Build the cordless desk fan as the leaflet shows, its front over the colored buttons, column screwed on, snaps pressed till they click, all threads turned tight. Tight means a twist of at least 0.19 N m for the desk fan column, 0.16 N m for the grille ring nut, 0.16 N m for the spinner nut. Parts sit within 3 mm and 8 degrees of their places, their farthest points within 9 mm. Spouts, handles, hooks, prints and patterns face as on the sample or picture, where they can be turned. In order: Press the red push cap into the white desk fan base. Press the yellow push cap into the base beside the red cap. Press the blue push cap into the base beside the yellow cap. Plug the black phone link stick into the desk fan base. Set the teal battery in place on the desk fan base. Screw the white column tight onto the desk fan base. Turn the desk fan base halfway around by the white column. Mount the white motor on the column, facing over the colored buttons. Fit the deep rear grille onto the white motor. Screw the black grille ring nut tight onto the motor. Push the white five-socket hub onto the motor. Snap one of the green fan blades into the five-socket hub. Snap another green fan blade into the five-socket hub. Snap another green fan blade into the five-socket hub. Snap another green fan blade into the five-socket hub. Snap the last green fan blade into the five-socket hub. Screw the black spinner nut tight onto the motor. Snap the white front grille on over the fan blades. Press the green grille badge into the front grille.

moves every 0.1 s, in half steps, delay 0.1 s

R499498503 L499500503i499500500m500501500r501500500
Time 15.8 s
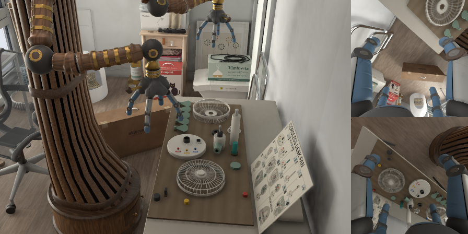C531 R476688581500600500521500598195t500390679i609500679m500609679r391500679e371624574 L559681795500600500479500402195t500610679i610500679m500390679r390500679e474616735

R503498501t500506500i494500500m500494500r506500500 L499498498t500494500i494500500m500506500r506500500
R508498499t500512500i489500500m500489500r511500500 L501498491t500488500i488500500m500512500r512500500
R516498496t500511500i489500500m500489500r511500500 L504498483t500489500i488500500m500512500r512500500
R521498494t500509500i489500500m500489500r511500500 L508500477t500491500i489500500m500511500r511500500
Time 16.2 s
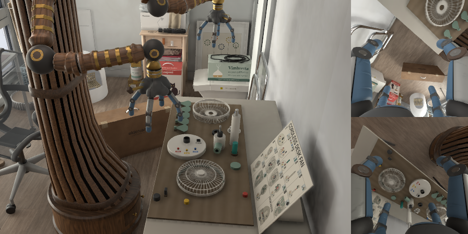C531 R478688581500600500521500598179t500401679i599500679m500599679r401500679e374623574 L560681793500600500479500402178t500599679i599500679m500401679r401500679e474616734

R517498495t500506500i489500500m500489500r511500500 L506500483t500494500i489500500m500511500r511500500
Rt500505500i489500500m500489500r511500500 Lt500495500i489500500m500511500r511500500
Rt500505500i489500500m500489500r511500500 Lt500495500i489500500m500511500r511500500
Rt500507500i489500500m500489500r511500500 L497498503t500493500i489500500m500511500r511500500
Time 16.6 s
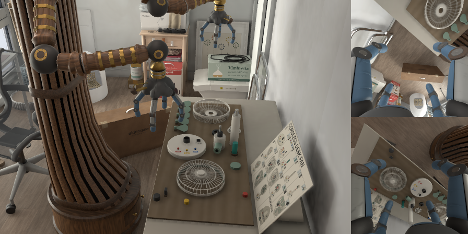C531 R481688580500600500521500598159t500408679i586500679m500586679r414500679e376623573 L561681791500600500479500402158t500592679i586500679m500414679r414500679e474615733

Rt500508500i489500500m500489500r511500500 Lt500492500i489500500m500511500r511500500
R499498503t500508500i489500500m500489500r511500500 Lt500491500i489500500m500511500r512500500
Rt500508500i489500500m500489500r511500500 Lt500491500i488500500m500512500r512500500
R499498503t500509500i489500500m500489500r511500500 L497498503t500491500i488500500m500512500r512500500
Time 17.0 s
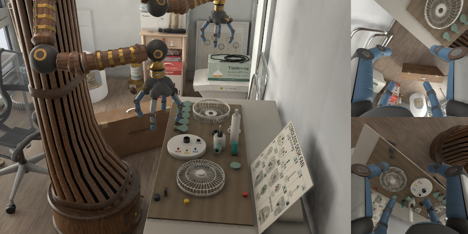C531 R481688580500600500521500598136t500418679i573500679m500573679r427500679e376623573 L561681791500600500479500402134t500581679i573500679m500427679r428500679e474615733

R497496503t500509500i488500500m500488500r512500500 Lt500491500i488500500m500512500r512500500
Rt500509500i488500500m500488500r512500500 Lt500491500i488500500m500512500r512500500
Rt500509500i488500500m500488500r512500500 Lt500490500i488500500m500512500r512500500
Rt500511500i487500500m500487500r513500500 L497500503t500489500i488500500m500512500r512500500
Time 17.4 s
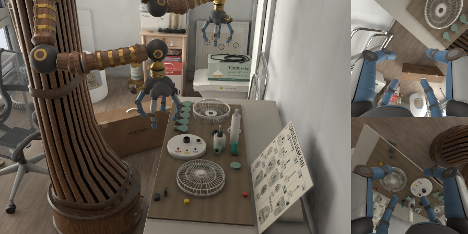C531 R481687580500600500521500598111t500430679i560500679m500560679r440500679e376623573 L561680791500600500479500402109t500570679i559500679m500441679r442500679e474615733

Rt500512500i487500500m500487500r513500500 Lt500488500i487500500m500513500r513500500
Rt500512500i487500500m500487500r513500500 Lt500488500i487500500m500513500r513500500
Rt500513500i487500500m500487500r513500500 Lt500487500i487500500m500513500r513500500
Rt500513499i487500499m500487499r513500499 Lt500487500i487500500m500513500r513500500
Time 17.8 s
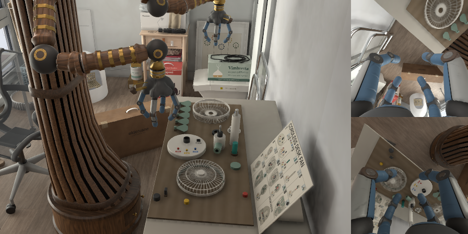C531 R481688580500600500521500598076t500447679i543500679m500543679r457500679e376623573 L561681791500600500479500402075t500552679i542500679m500458679r459500679e474615733

Rt500513499i487500499m500487499r513500499 Lt500487500i487500500m500513500r513500500
Rt500513500i487500500m500487500r513500500 L500496504t500487500i487500500m500513500r513500500
Rt500512500i490500500m500490500r510500500 L502494506499500498500t500487499i494500499m500506499r506500499
Rt500511500i495500500m500495500r505500500 L506492509498500496500t500487499i494500499m500506499r505500499
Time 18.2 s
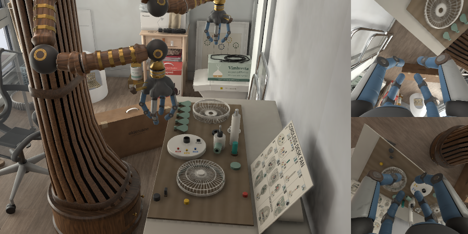C531 R481687580500600500521500598049t500461679i530500679m500530679r470500679e376623573 L561680791500600500479500402048t500538679i530500679m500470679r471500679e474615734

Rt500512500i497500500m500497500r503500500 L507490512498500496500t500496500r503500499e506500515
Rt500504498i492500497m500492497r508500497 L509486516498500496500t500493496i484500493m500516493r516500493e506502521
Rt500513493i477500488m500477488r523500488 L510486520500500494500t500498500i499500500m500501500r501500500e506502521
Rt500503500i501500500m500501500r499500500 L515482520500500494500t500497501e506500521
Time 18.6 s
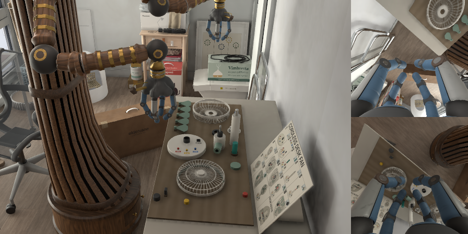C531 R481687580500600500521500598029t500472676i520500676m500520676r480500676e376623573 L564677794504600500479500402029t500529677i520500675m500480675r480500675e475616737

Rt500507498i494500497m500494497r506500497 L515478522498500494500e509500527
Rt500511496i489500494m500489494r511500494 L516476524497500493500t500499500i500500501m500500501r500500501e509500529
Rt500498502i508500503m500508503r492500503 L517476526498500490500t500489494i484500492m500516492r517500492e508502529
Ri512500506m500512506r488500506 L519474525498502490500t500498500i501500500m500499500r499500500e507502532
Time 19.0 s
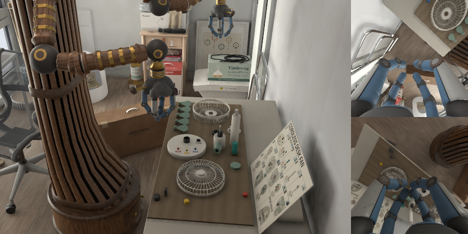C531 R481687580500600500521500598017t500479676i516500674m500516674r484500674e376623573 L569672799510600498478500402022t500523676i518500675m500482675r482500675e476616742

L518472527498502490500e506502536
L518470527498502490500e507502538
L518470527496504491500e506504541
L515470526496504491500e505504543
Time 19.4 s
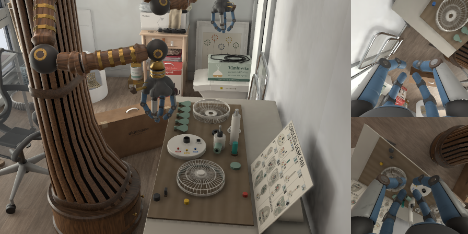C531 R481688580500600500521500598033t500474679i526500679m500526679r474500679e376623573 L573666804515599497476500403033t500526679i526500678m500474678r474500678e476618750

L515470526496504491500e502504542
L512470523496506491500e501504545
L509472522496508491500e497506546
L508474520496508491500e495506547
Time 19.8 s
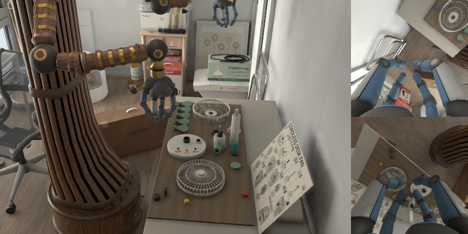C531 R481687580500600500521500598033t500473679i526500679m500526679r474500679e376622573 L576660808521598494472500404033t500526679i526500678m500474678r473500678e476619760

L507476517494506491500e495506547
L505476513495506493500e495506547
L505478511496506495500e494504548
L503482507494504496500e494502548
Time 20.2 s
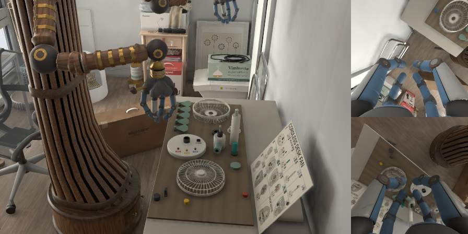C531 R481687580500600500521500598033t500473679i526500679m500526679r474500679e376623573 L578655811525596490468499405033t500526679i526500678m500474678r473500678e474621770

L500484504e492502549
L498486501493500499500e489502548
L495492498493500499500e489502548
L491498495492502501500e488502546
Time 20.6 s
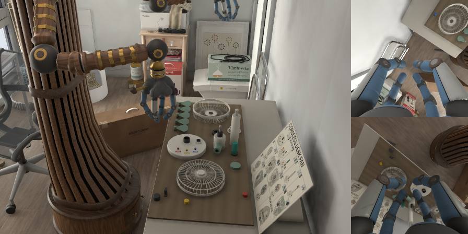C531 R481687580500600500521500598033t500473679i526500679m500526679r474500679e376622573 L579652811526596486467495406033t500526679i526500678m500474678r473500678e471622780

L487500490493502503500e488500546
L486502486493504505500e490498545
L485506485493506505500e491496542
L485508480492506507500e493494542
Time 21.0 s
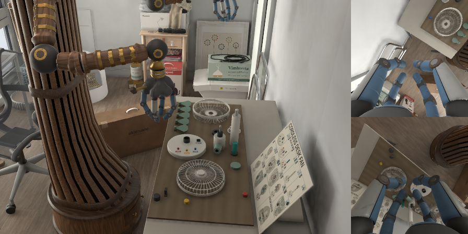C531 R481687580500600500521500598033t500473679i526500679m500526679r474500679e376622573 L576653808522596482465490407033t500526679i526500678m500474678r473500678e468623790

L489504472494508507500e497490540
L502496462497512503500e504486535
L517486448500518500500e516478528
L531478433501522497500e526470522
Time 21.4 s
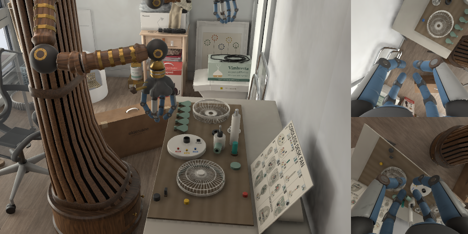C531 R481687580500600500521500598033t500473679i526500679m500526679r474500679e376623573 L577653799517596479457488411033t500526679i526500678m500474678r473500678e468621797

L537474427504524494500e533464517
L536476425506526493500e534462514
L531480427507524495500e531462513
L523484434505522496500e531462513
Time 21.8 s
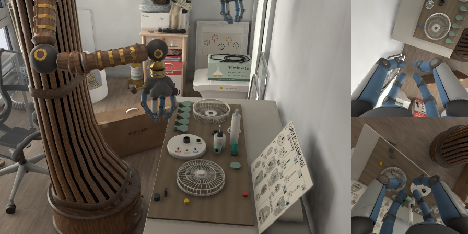C531 R481687580500600500521500598033t500473679i526500679m500526679r474500679e376623573 L585649781516597481440494421033t500526679i526500678m500474678r473500678e474613801

L514492440506522498500e527464513
L510498446506520498500e527464513
L506502452506518500500e526464511
L503506460506516500500e524464512
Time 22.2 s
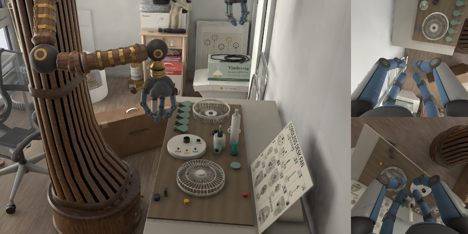C531 R481687580500600500521500598033t500473679i526500679m500526679r474500679e376623573 L587649771513598483430498429033t500526679i526500678m500474678r473500678e479606804

L500512468505516502500e522466511
L496514474505514502500e522468511
L492516480506512504500e519470510
L490518487506510504500e518470508
